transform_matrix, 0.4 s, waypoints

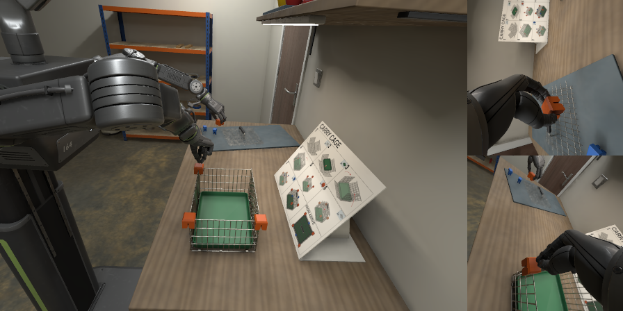R 428 119 998, 0 0 -100, 59 81 0, 0, tips 13 36 104, 20 41 105, 5 40 104, -9 36 47, -18 35 43. L 468 575 971, 30 38 -87, -78 62 0, 26, tips 13 -18 104, 20 -56 105, 5 -57 105, -9 -35 47, -18 -35 43. Base. Camera 525 -568 1409, 2 87 -49, 100 1 6
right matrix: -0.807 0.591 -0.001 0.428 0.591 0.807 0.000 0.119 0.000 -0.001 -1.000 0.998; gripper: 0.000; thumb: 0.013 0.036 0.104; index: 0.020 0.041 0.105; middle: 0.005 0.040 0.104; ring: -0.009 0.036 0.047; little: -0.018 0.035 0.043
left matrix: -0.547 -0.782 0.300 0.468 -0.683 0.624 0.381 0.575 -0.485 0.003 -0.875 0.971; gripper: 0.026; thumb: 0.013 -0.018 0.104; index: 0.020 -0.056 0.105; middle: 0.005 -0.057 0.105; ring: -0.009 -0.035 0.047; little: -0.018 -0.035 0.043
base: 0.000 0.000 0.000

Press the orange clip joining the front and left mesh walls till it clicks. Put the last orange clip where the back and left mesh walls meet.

right matrix: -0.807 0.591 0.003 0.425 0.591 0.807 0.000 0.118 -0.002 0.002 -1.000 1.011; thumb: 0.014 0.047 0.100; index: 0.018 0.035 0.103; middle: 0.005 0.036 0.102; ring: -0.009 0.037 0.046
left matrix: -0.678 -0.634 0.373 0.501 -0.555 0.774 0.305 0.467 -0.482 0.000 -0.876 0.994; gripper: 0.011; thumb: 0.014 -0.033 0.101; index: 0.019 -0.050 0.103; middle: 0.005 -0.051 0.103; ring: -0.009 -0.036 0.047; little: -0.018 -0.034 0.043
